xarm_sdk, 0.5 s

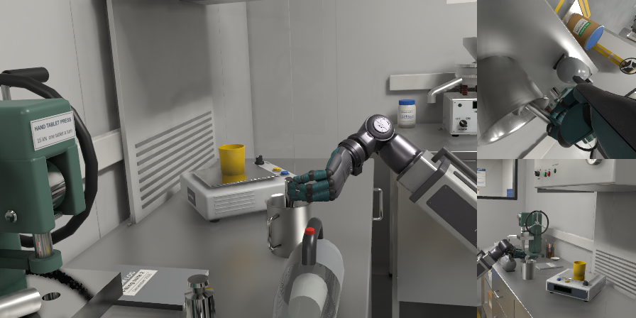R 458 -357 1004, 82 -55 -17, 42 77 -47, 11, tips 15 34 122, 21 60 122, 4 60 123, -12 59 119, -28 58 107. Camera 1062 494 1315, -48 -85 -22, -86 50 -6
arm.set_servo_cartesian([457.9, -356.6, 1004.2, -109.8, 60.0, -141.3])
arm.set_gripper_position(103)
arm.move_thumb(15.1, 33.6, 122.3)
arm.move_index(21.1, 60.0, 122.3)
arm.move_middle(4.4, 59.9, 122.9)
arm.move_ring(-12.3, 58.5, 118.6)
arm.move_little(-28.1, 58.1, 107.5)

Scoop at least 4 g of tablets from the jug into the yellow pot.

arm.set_servo_cartesian([455.6, -357.8, 1005.8, -116.3, 67.2, -146.0])
arm.set_gripper_position(4)
arm.move_thumb(12.4, 48.4, 116.4)
arm.move_index(21.3, 53.7, 121.2)
arm.move_middle(4.6, 55.0, 121.0)
arm.move_ring(-11.4, 57.2, 117.7)
arm.move_little(-28.0, 58.0, 107.5)
